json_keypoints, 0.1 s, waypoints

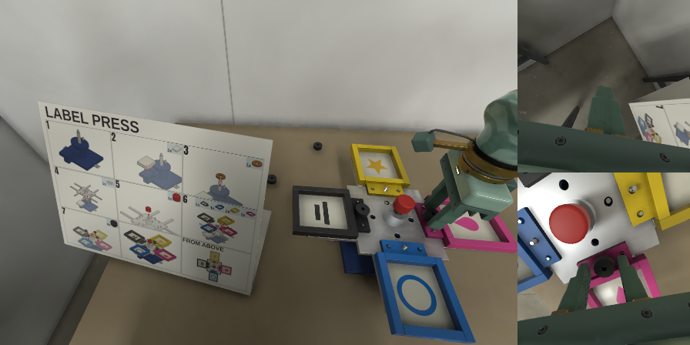R 411 -300 124, -1 0 -100, 97 -25 -1, 35. L 301 518 188, 30 30 -90, 71 -70 1, 0. Base. Head 4 49. Camera 167 5 493, 65 4 -76, 7 -100 0
{"right": {"points": [411.7, -300.2, 243.9, 384.3, -293.1, 124.1, 437.8, -306.8, 123.7]}, "left": {"points": [264.8, 482.2, 296.4, 308.5, 511.4, 188.0, 294.2, 525.4, 187.9]}, "base": [0.0, 0.0, 0.000], "head": [0.066, 0.857]}

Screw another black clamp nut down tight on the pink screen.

{"right": {"points": [412.1, -301.0, 243.8, 384.2, -306.8, 124.0, 437.9, -293.9, 123.6]}, "left": {"points": [265.2, 482.5, 296.3, 308.8, 511.3, 187.8, 294.3, 525.8, 187.7]}, "base": [0.5, 0.0, -0.001]}
